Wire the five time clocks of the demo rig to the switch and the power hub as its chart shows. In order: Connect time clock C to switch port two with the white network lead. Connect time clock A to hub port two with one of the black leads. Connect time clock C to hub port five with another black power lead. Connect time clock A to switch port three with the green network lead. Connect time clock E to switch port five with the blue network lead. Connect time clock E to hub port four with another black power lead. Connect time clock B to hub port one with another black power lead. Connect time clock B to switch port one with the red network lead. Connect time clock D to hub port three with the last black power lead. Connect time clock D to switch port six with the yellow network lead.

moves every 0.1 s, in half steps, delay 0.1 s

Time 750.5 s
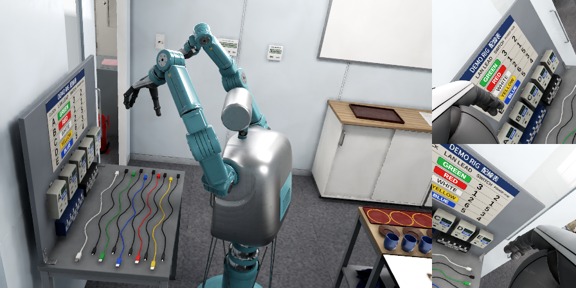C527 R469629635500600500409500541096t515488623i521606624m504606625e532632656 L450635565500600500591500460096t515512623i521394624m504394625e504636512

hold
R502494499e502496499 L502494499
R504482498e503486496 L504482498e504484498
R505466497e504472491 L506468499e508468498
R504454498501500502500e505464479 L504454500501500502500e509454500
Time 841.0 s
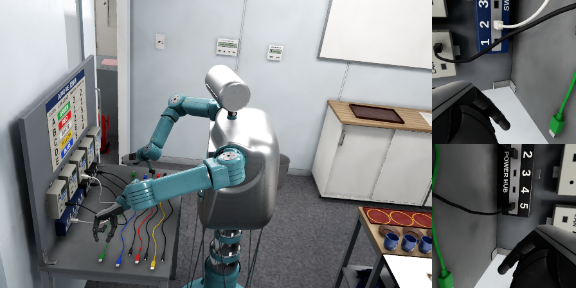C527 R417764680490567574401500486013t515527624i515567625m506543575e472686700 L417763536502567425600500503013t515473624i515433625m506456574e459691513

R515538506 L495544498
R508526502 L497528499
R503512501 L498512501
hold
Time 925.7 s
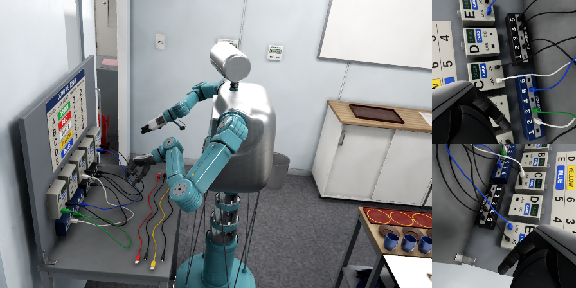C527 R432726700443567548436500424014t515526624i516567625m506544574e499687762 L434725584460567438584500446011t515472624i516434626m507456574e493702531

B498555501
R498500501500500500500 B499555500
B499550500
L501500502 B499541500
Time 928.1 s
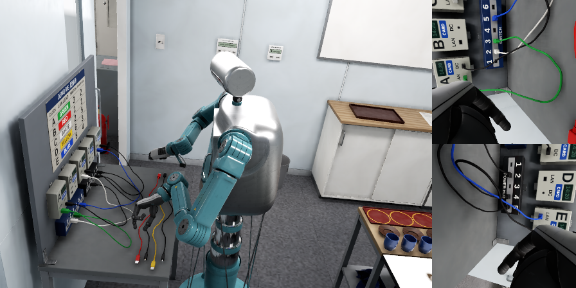C527 R450751677484567573402500479014t515526624i516567625m506544574e503706715 L452753546489567427599500485011t515472624i516434626m507456574e503719508

R533560539500536500500 L526556481500482500500e556528519
R529558532500530500500 L514552488500492500500e544520514
R518552520500518500500 L506544494
R505542509 L504534498
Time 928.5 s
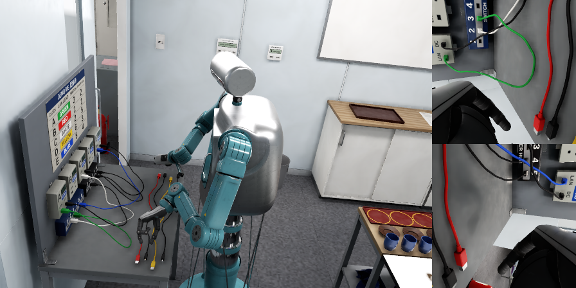C527 R458764685504567574400500505014t515526624i516567625m506544574e508711713 L458765542500567426600500499011t515472624i516434626m507456574e515725512

R501526502 L502520499
L502508499500500500500
hold
hold
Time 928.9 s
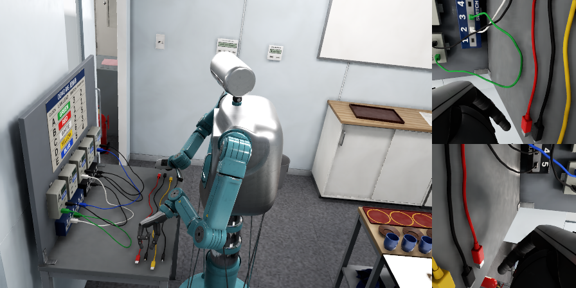C527 R459770686506567574400500508014t515526624i516567625m506544574e509713711 L459770541499567426600500499011t515472624i516434626m507456574e517726513

R507522501500492500500 L503520501500498500500
R513544500499486498500 L503542501500496500500
R512546500500488500500 L503544501
R503536501 L502534499
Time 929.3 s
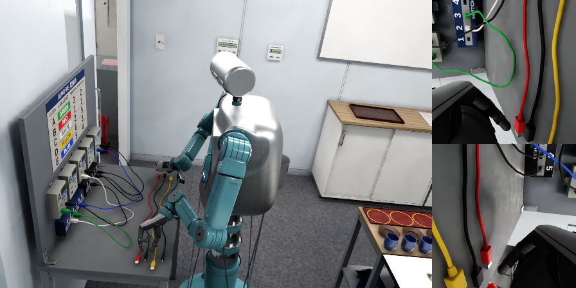C527 R460775686502567574400500503014t515526624i516567625m506544574e511713712 L459774541501567426600500501011t515472624i516434626m507456574e517727514

R499524498 L500524500501500502500
R501518497i500503501 L500516500
L499508503
R501506502
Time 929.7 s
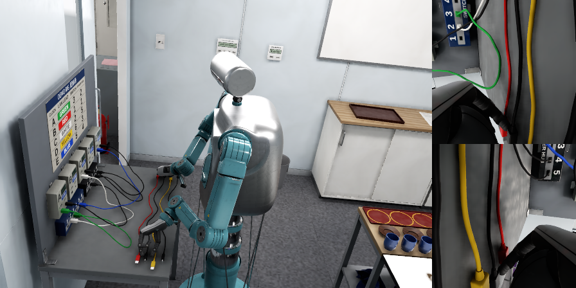C527 R460780686500567575400499500014t515526624i515565625m506544574e512715710 L459780541501567426600501501011t515472624i515434626m507456574e518728516

Li500501500
Ri500503501
Rt501500501 Lt501498500i500504500
R501496502 Lt500496500i500506500
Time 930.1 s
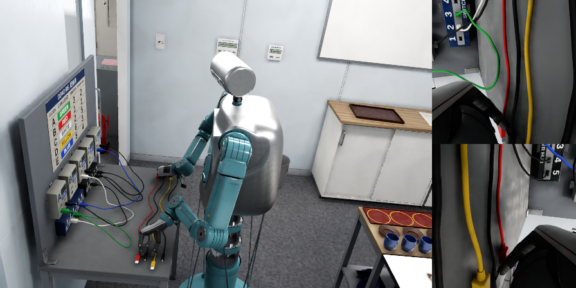C527 R460780686499567574400499500014t515526624i515566625m506544574e512715710 L459780541500567426600501501011t515472624i515434626m507456574e518728516

R499484503 L499502498i501507499
R498470501 Lt501496500i501507499
R499460498i500499500 Lt501496500i501507499
R500462500t500500499e492484514 Li501505500
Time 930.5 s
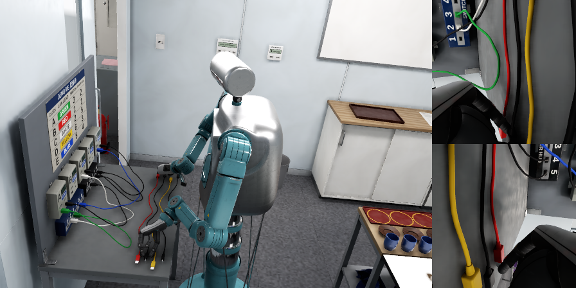C527 R460777686500567574400500500015t515526625i515569626m506544574e512714712 L459780541500567426600501501005t515468624i515440626m507456574e518728516

R500470500 Lt500496500
R498484501i500499499 L500504500t501495499i501506498m500500499
Lt501489496i502512495m500500497
R500500500 Lt502484494i503517493
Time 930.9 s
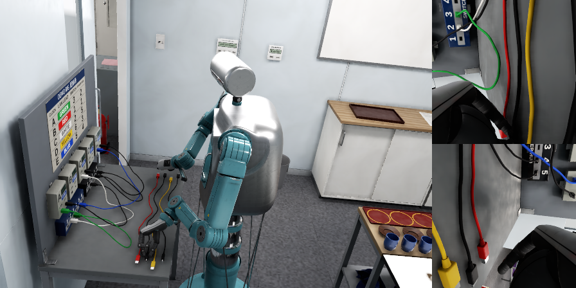C527 R460770686500567574400500500014t516526624i515567626m506544574e510711714 L459780541500567426600501501002t515466625i516442626m507456574e518728516

L502502499m500500497
L503494501t502485495m500500497
L503484501m500500497
L500472500t501490497i502512496m500500497
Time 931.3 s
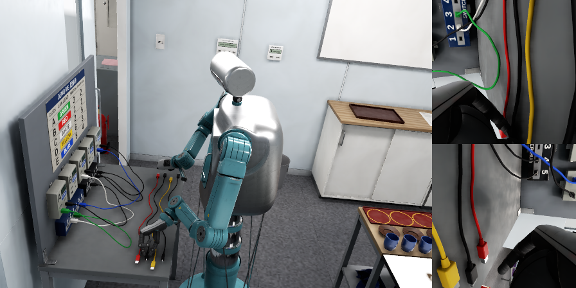C527 R460770686500567574400500500014t516526624i515567625m506544574e510711714 L459780541500567426600501501000t515464624i516443625m507456570e518728516

L499466498t500494499i501508498m500500497
L499476498m500500497
L500492500t501493498m500500497
Li501507497m500500497
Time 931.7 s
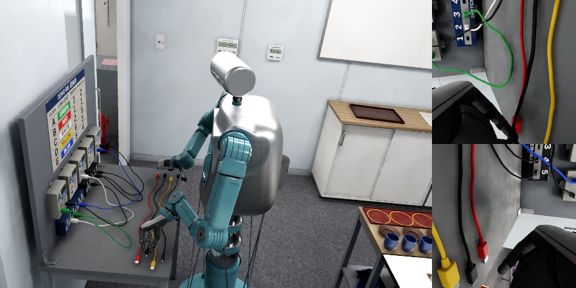C527 R460770686500567574400500500014t516526624i515567625m506544574e510711714 L459774541501567426600500501001t515466625i516443626m507456567e518727514

hold
R500502500t500502500i500499500
R499520498
R501538497t500507499i501493499m500500498
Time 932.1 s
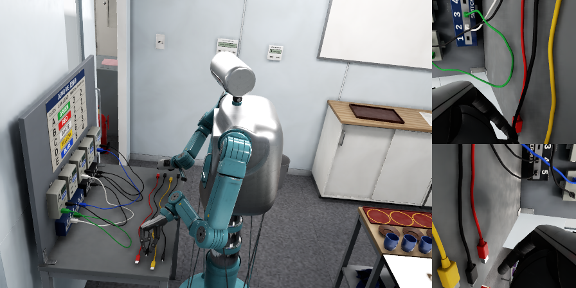C527 R460770686500567574400500500014t516526624i515566625m506544574e510711714 L459774541501567426600500501001t515466624i516443625m507456564e518727514

R501542497499498498500t500501500i500499500m500499500
R499534498t500506499i500494499m500500499
R500524500t499498501i499503501m500500501
R500516500
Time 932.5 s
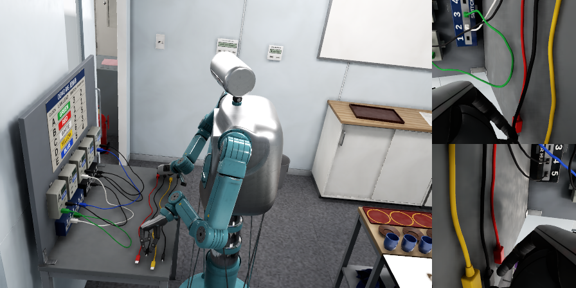C527 R460779686500567574400500500006t516532623i516562625m506543573e511714711 L459774541501567426600500501001t515466624i516443625m507456564e518727514

R502510499i500504501
Rt500498500
Ri500501500
Ri500501500
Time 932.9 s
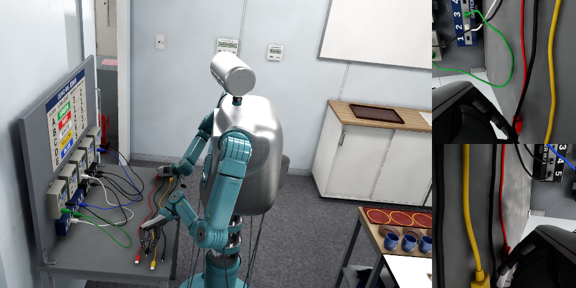C527 R460780686500567574400500500011t515529624i515565625m506544574e511715710 L459774541501567426600500501001t515466624i516443625m507456564e518727514

Rt500503500i500497500
Rt500505500i500495500
R500502500
Rt501505500i501493500
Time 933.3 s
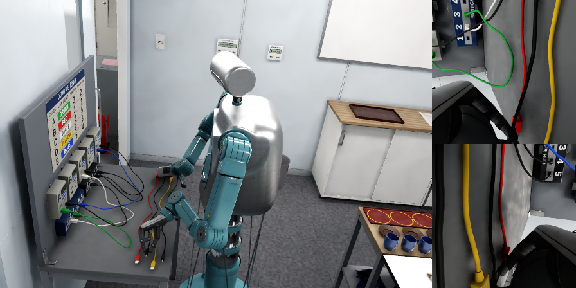C527 R460780686500567574400500500006t515532624i515563626m506544574e511715710 L459774541501567426600500501001t515466624i516443625m507456564e518727514

Rt500504500i501493500
Rt500499500
Rt501505498i502491497m500500499
Rt501512496i502486495m500500497
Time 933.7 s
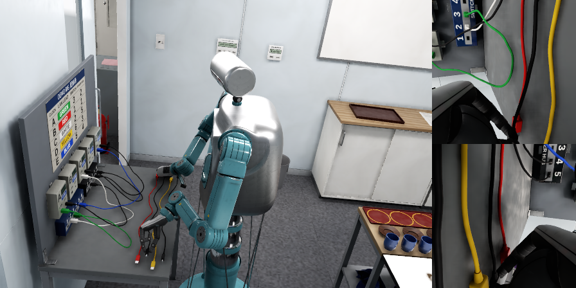C527 R460780686500567574400500499005t515532625i515561627m506544574e511715710 L459774541501567426600500501001t515466624i516443625m507456564e518727514

R503504501t502518494i503482493
Rm500500497
Rt502518494i503482493m500500497
Rt502517494m500500497
Rm500500497
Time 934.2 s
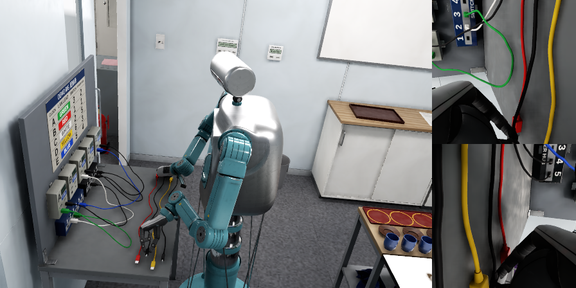C527 R460780686500567574400500500003t515534624i515560626m506544570e511715710 L459774541501567426600500501001t515466624i516443625m507456564e518727514

hold
Rm500500497
hold
R503502501m500500497
R503494501
R503484501m500501498
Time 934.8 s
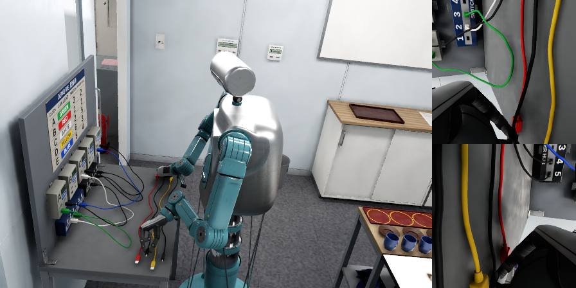C527 R460780686500567574400500499002t515534624i516559626m506544565e511715710 L459774541501567426600500501001t515466624i516443625m507456564e518727514

R500472500t502514496i503484495m500501498
R498466501t501509498i502490497
R498478501t500508498i501491497
R500492500t501508498
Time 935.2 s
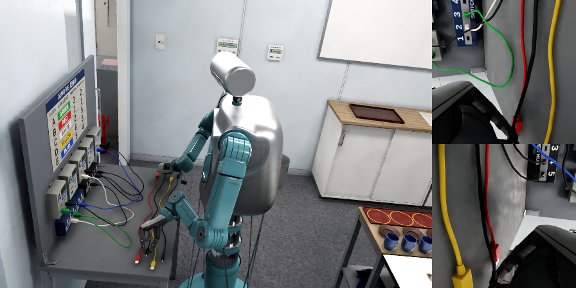C527 R460774686500567574400501499004t515534624i516559626m507545563e511713712 L459774541501567426600500501001t515466624i516443625m507456564e518727514

hold
hold
R487474498501498502500 L489474501
R473450492500494500500e479480512 L475448505500502500500
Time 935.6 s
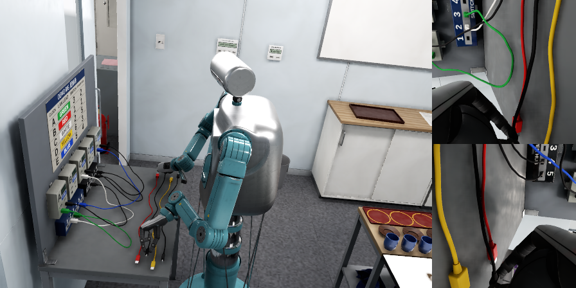C527 R460774686500567574400501499004t515533625i516559626m507545563e511713712 L459774541501567426600500501001t515466624i516443625m507456564e518727514

R454436479500480500500 L459440518502514499500e485498501
R442432468500468500500 L447446532502528499500
R435430456500462500500 L441448542503536501500t502491497m500499499
R434432450500462500500t501510497 L441450546504538500500t502492497i501506498
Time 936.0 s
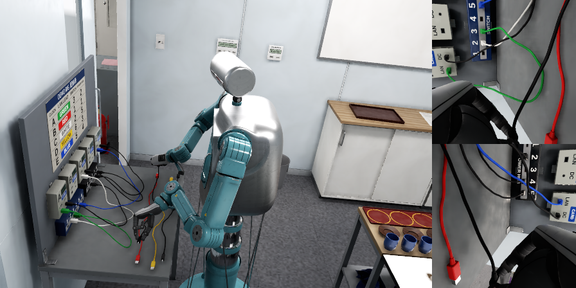C527 R449760680487567573402500482004t515533625i516559626m507545563e506708715 L449761546491568427599500487001t515466624i516443625m507456564e514726514

R434436442500462500500t501512496i502489496 L443452550504538498500i501507498
R437440439500462500500t501514496i502488496 L442454552504538498500t501492498i501508498
R437444434498462501500t501515495i502486495 L443456554504538500500t501493498
R438448429498462501500t502516494i503484494e454476487 L443458554506538499500
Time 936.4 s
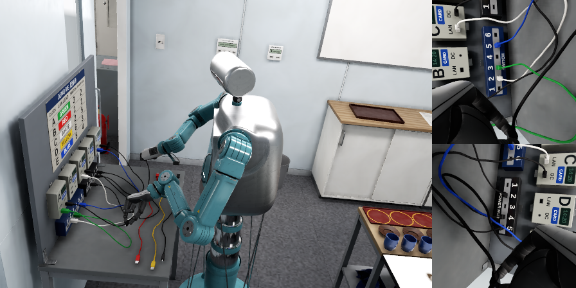C527 R434746668467567567410501456004t515534624i516559626m507545563e498703714 L436751557472570434592500460001t516465624i516442626m507455563e506723514

R441452425500462500500t502514495i503486495 L446460555505538497500t501491497i502510496
R440456423500462500500t502516495i503484494 L447462557504538498500t501489497i502512496
R441458421498464501500t502517494i502482493 L449466557504538498500t501487496i502513495e453474505
R441462418498462501500 L451468556504536498500t501485495i502514495e455472504
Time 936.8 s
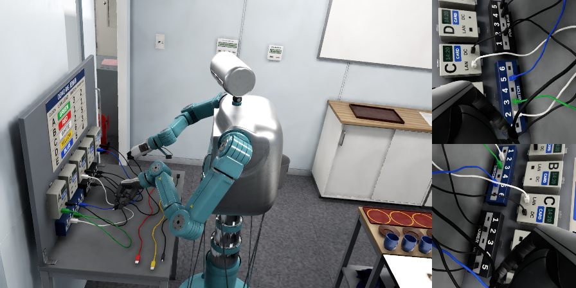C527 R421736651450567555426501433003t515534624i517559626m507545563e488699710 L424743570456572446577500436001t516465624i516443625m507455563e496719516

R440468419498462501500 L456468556505536497500t502484494i503516493
R439476422498460501500i503483494 L458470557504538495500i503516494
R440494432500460500500 L461470558503538496500
R442518445499464498500 L464468556504538498500
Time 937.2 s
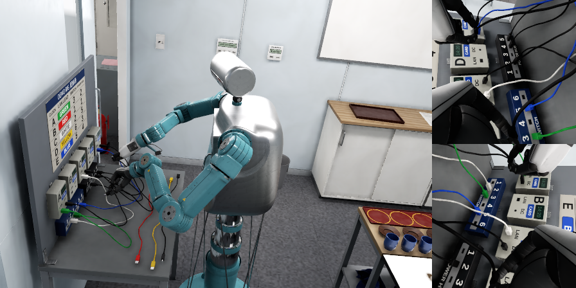C527 R407730633436567539448500415003t515534624i516559626m507545563e479695703 L414736583445574461557500418000t515464624i516443625m507455563e486713518

R458552468497476499500 L470468553504538495500
R476580490 L473470551503538496500
R485594501e512534480 L475470550503538496500
R483592502500496500500 L479470548503538496500
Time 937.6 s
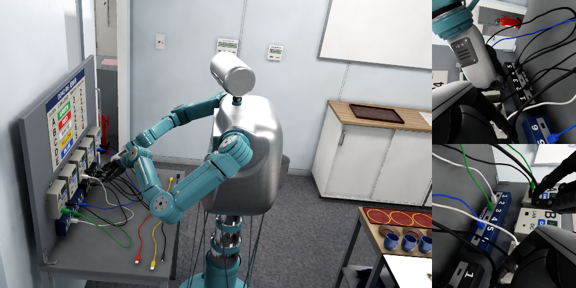C527 R399742627432567529460500408003t515534624i516559626m507545563e476696697 L407730595439576479532500405000t516464623i517443626m507455563e478706520

R483582498500488500500 L481470545502538495500
R484570495500482500500i503482493 L482472542502538495500
R485554493500476500500 L484474541502538495500
R483544493500472500500 L486476537500538496500
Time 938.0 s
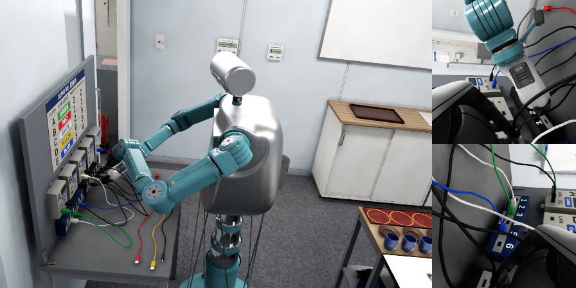C527 R395758626429567523470500405003t515534624i516559626m507545563e477701693 L403724605438578497505500400000t516464623i517443626m507455563e471698523

R479534495500472500500 L486480533500538496500
R477528499500472500500 L484484529500536496500
R475520500499472498500 L478486523501530497500
R476514502500476500500t502515495i503483494 L473488517501522497500
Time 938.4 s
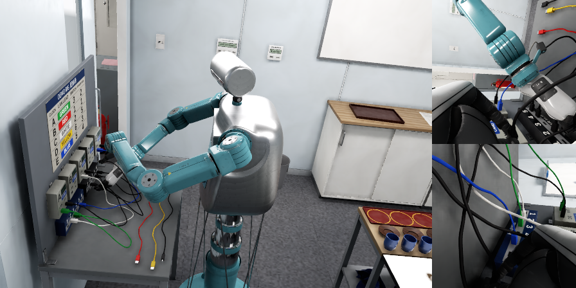C527 R390765624426567507490500400003t515534624i516559626m507545563e473698689 L400720613442580513478500402000t516464623i517443626m507455563e465690528

R484504504500486500500t501513496i502485495 L482492510
Rt501508498i502490497 Lt502487496i502516494
R500500500t501507498i502491497 Lt502489497i502514495
Rt501508498 Lt501494499i501509497
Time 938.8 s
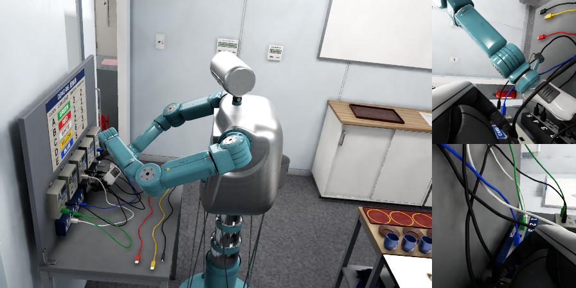C527 R388767625426567501499500400004t515534624i516560626m507545563e468692685 L397718615444581517471500404000t516464624i516443626m507455563e463688533

Lt501494498i501507497
hold
L500500500i501507498
hold
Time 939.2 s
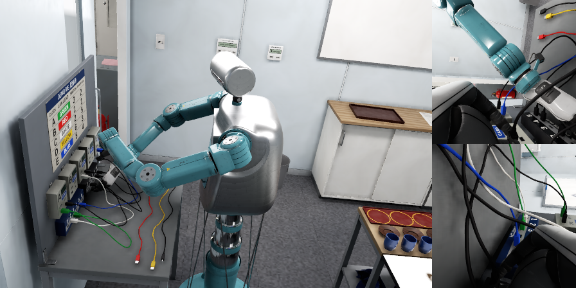C527 R387767625426567501499500400004t515533624i516559626m507545563e468692685 L397719615444581517471500404001t516466624i516443625m507455563e463688533

hold
hold
hold
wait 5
R497498499497504499500
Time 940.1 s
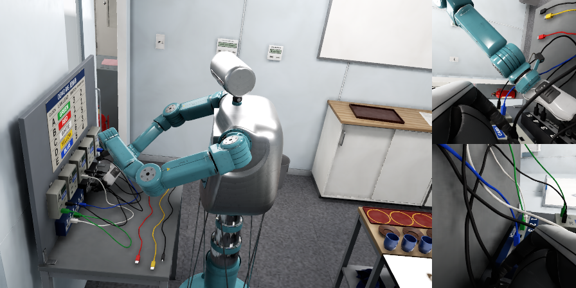C527 R387767625426567501499500400004t515533624i516559626m507545563e468692685 L397719615444581517471500404001t516465624i516443626m507455563e463688533

R495498498496508500500
R493500499
R494500501
R493498499
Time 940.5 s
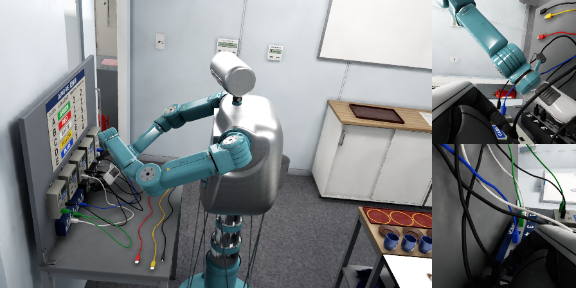C527 R386766625426567502495498400004t515533624i516559626m507545563e468693684 L397719615444581517471500404001t516465624i516443626m507455563e463688533

R494500501500498500500
R494500501
R494500501500496500500t501510497i501490497
R494500501t501512497i501489497
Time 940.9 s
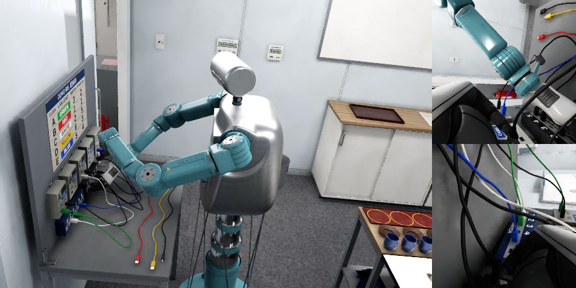C527 R385766625426567501497498400004t515533624i516559626m507545563e468692683 L397718615444581517471500404001t516465624i516443626m507455563e463688533

Rt500513496i501487496
Rt500515496i502485495
Rt501516495i503483494
Rt501518494i503482493
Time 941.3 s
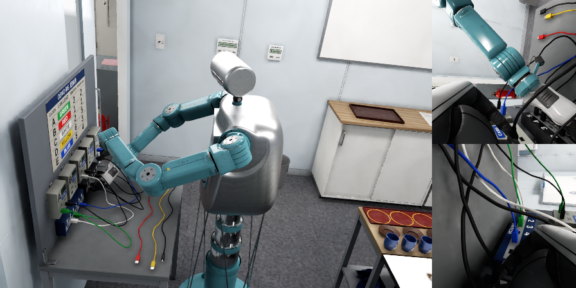C527 R385766625426567500498498400004t516534625i516559626m507545562e467692682 L397718615444581517472500404001t516465624i516443626m507455563e463688533

hold
hold
hold
R492500502507494501500t501521492i504478491
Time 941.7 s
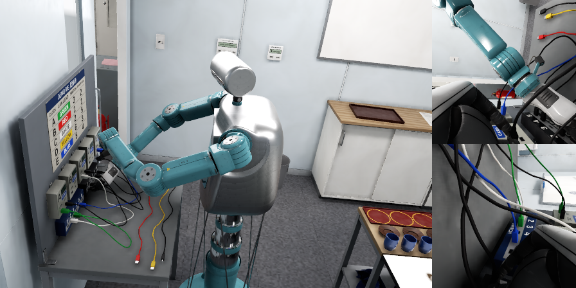C527 R385766625426567500498498400003t516534624i516559626m507545562e467692682 L397718615444581517472500404001t516465624i516443626m507455563e463688533

R489500501512488500500t503532485i507468483m500500501
R486500503512490500500t503537481i507464479
R484500504507494501500t503536482
R483498507
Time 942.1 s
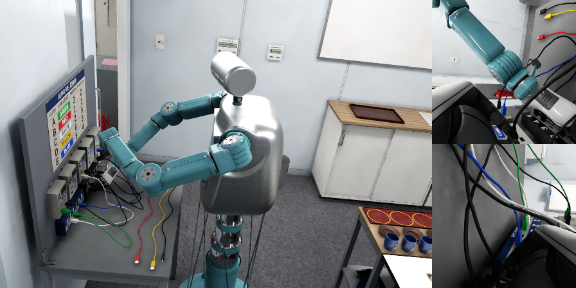C527 R384767625426567499505505400002t517535624i516559626m507545563e464688679 L397718615443581517472500404001t516465624i516443626m507455563e463688533

R481498508503498501500m500500499
R481496506
R481496506
R481498503
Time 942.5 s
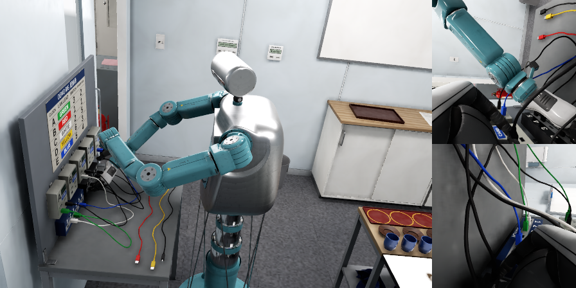C527 R384766625426568499507505400002t518535624i516559626m507545562e464687678 L398718615443581517472500404001t516465624i516443626m507455563e463688533

R480502502t503536482
R480504504
R485504506
hold
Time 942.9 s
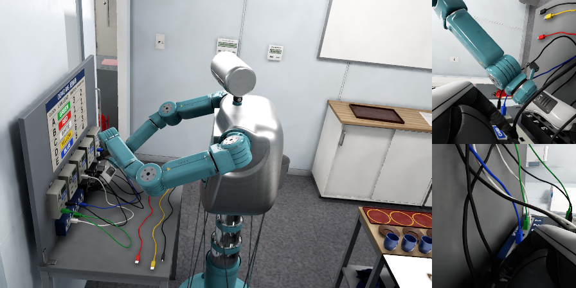C527 R383766625426568499506505400002t519535624i517558626m507545562e464687676 L397718615443581517471500404001t516465624i516443626m507455563e463688533

hold
R491500505498506501500
R496500502494510501500
R497502499491512500500
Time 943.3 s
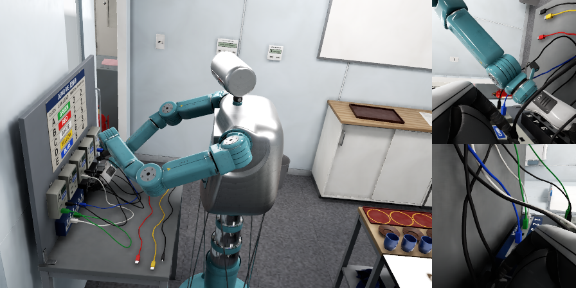C527 R383766625426568500504504400002t518535624i517558626m507545562e464687677 L397718615444581517472500404001t516465624i516443626m507455563e463688533

R497500499491512500500
R496500500496508500500
R496500500
hold
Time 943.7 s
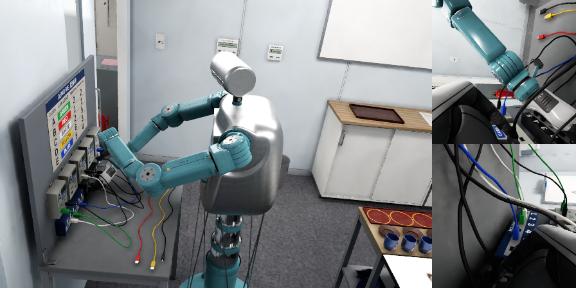C527 R383766625427568501498499400002t517534624i517558626m507545562e466690679 L397718615444581517471500404001t516465624i516443626m507455563e463688533

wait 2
R498500501t503533484i506467482
Rt501516495i502484494
R500498500t500499500i501500500
Ri500501500
